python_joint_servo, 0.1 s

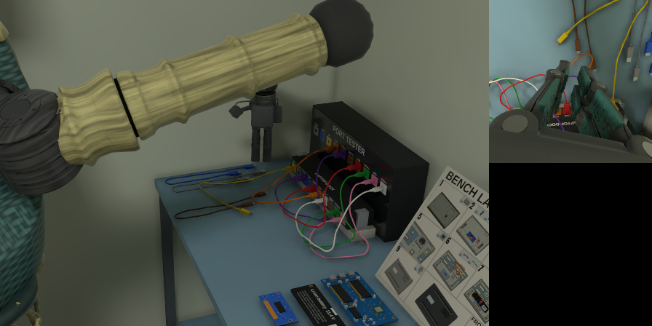R joints 111 39 52 99 103 63 -69, 775 -214 168, 1 1 -100, 87 50 1, 15. Torso joints 777. Base. Camera -471 -927 862, 76 47 -45, 53 -85 2
arm.servo_j([1.937, 0.689, 0.900, 1.727, 1.801, 1.103, -1.199])
arm.gripper.move(0.015)
torso.move(0.777)
base.move(0.000, 0.000, 0.000)

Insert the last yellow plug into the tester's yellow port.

arm.servo_j([1.974, 0.726, 0.869, 1.831, 1.776, 1.095, -1.044])
base.move(0.000, 0.000, -0.001)
